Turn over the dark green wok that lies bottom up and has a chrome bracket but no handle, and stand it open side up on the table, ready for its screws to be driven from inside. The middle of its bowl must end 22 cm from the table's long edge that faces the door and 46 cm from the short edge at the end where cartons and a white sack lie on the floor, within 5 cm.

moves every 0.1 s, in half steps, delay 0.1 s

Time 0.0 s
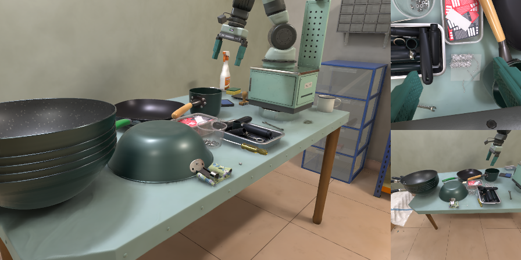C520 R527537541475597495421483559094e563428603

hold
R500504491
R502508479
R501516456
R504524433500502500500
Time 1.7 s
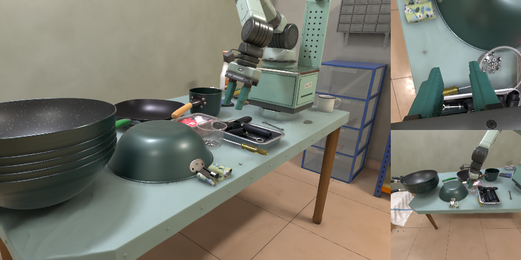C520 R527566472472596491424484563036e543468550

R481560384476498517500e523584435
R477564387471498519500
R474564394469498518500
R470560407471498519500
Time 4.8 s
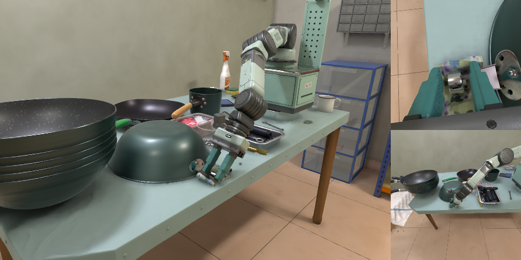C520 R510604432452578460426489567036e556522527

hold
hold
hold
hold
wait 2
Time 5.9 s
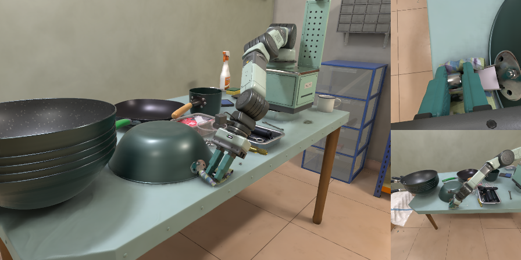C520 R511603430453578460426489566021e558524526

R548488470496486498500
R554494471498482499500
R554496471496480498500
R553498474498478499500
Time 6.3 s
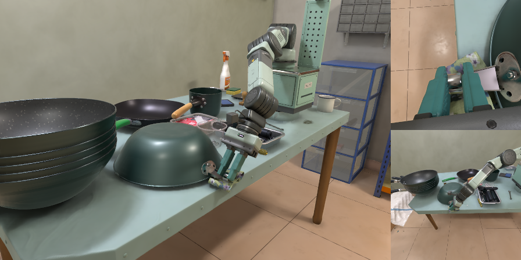C520 R520601425457578455421491560021e561523525

R552498481498476499500
R544498501498476499500e477460507
R540500522498476499500e465438512
R535504537500478500500
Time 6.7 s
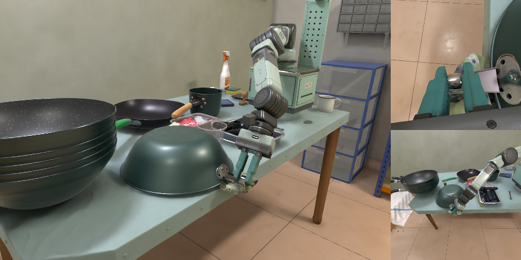C520 R531601421464578449413491548021e561519524

R533512543502480501500
R524516543502482501500
R519512538502484501500
R514506531500488500500
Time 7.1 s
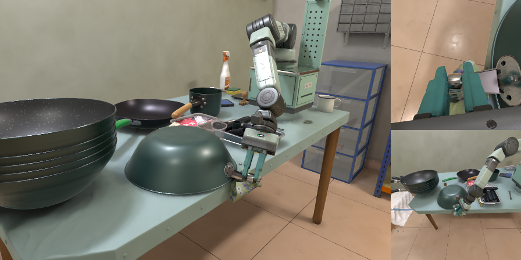C520 R537603429470578445407490536021e558507526

R510504525500492500500
hold
R500500504501498498500
hold
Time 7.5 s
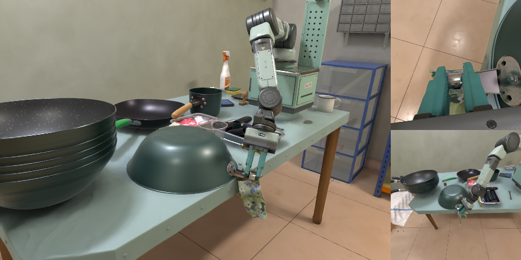C520 R539604434473578443405489531021e557503527

hold
hold
hold
hold
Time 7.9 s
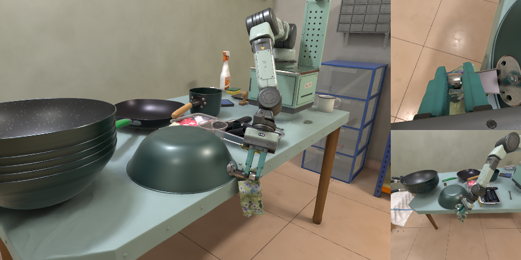C520 R539604434473578444405489530021e557503527

hold
hold
hold
hold
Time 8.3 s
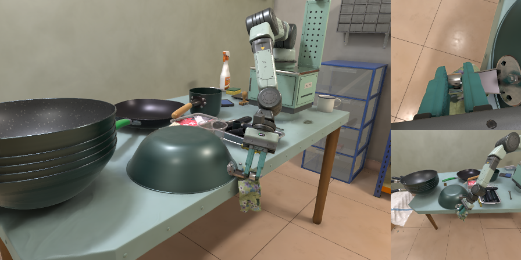C520 R539604434473578444405489530021e557503527

hold
hold
hold
hold
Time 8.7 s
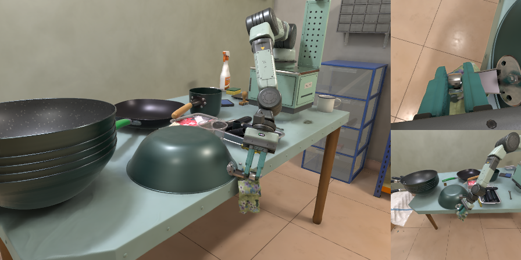C520 R539604434473578444405489530021e557503527

hold
hold
hold
hold
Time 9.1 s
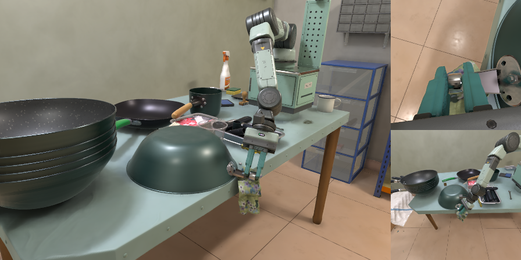C520 R539604434473578444405489530021e557503527

hold
hold
hold
hold
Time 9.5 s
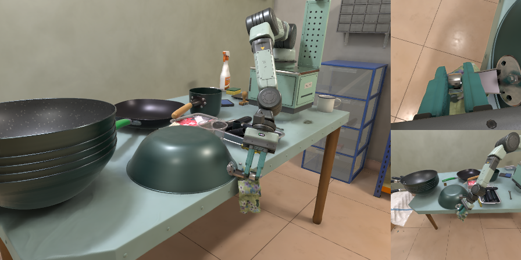C520 R539604434473578444405489530021e557503527

hold
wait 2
R500500500500500500513
hold
hold
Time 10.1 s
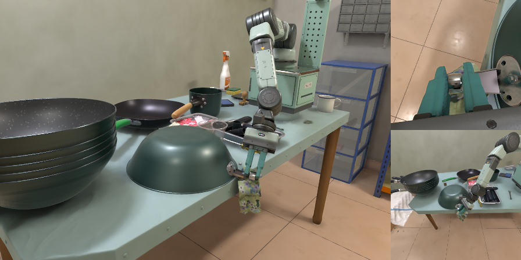C520 R539604434473578444405489531021e557503527

hold
hold
hold
R501496503
R504488506
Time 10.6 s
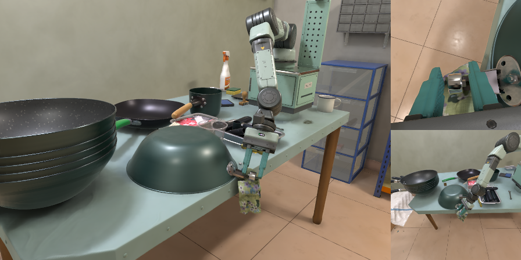C520 R539604434473578444405489530034e557503527

R507476512499504502500
R515466523494514504500
R526464528486528506529
R535476524478544509500e513494495
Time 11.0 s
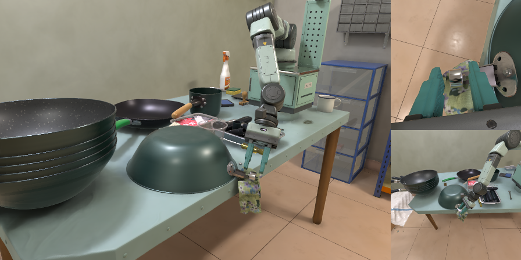C520 R541600437470577444407488534034e557497528

R539492517470556512500
R541506516466562515500
R540516513467560513500
R540530513472554513500
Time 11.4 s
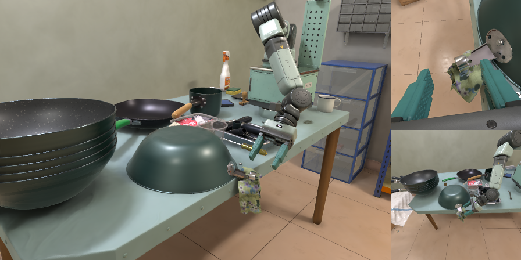C520 R548597441444563446426492567063e563500524

R533544514477544511500
R518556513488524507500
R505558509e517564497
R496546505500502500500
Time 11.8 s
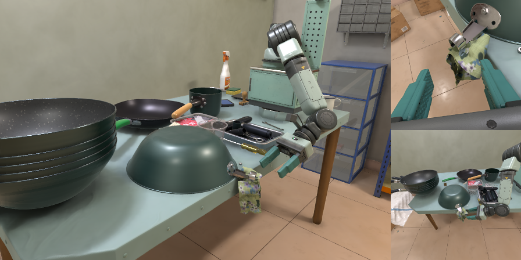C520 R554605444425550456449500586063e576515519

R495530502
R498514499
hold
hold
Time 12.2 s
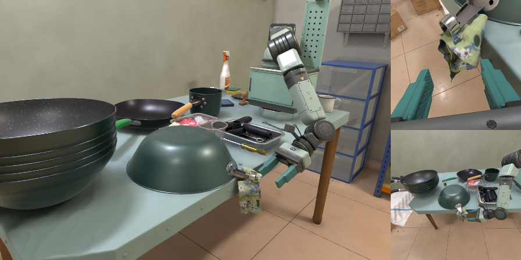C520 R554612444425550457450500587063e577522519

hold
R494502495
R486504489
R475506479
R467508473
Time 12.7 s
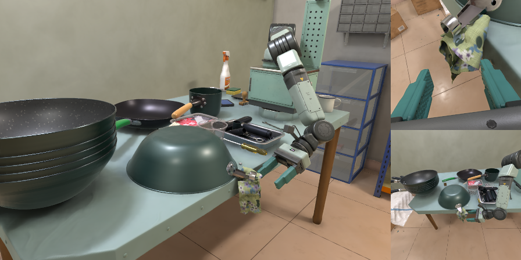C520 R553613443425550457450500587063e577523519

R463510466
R463508466
R466508470
R468508473
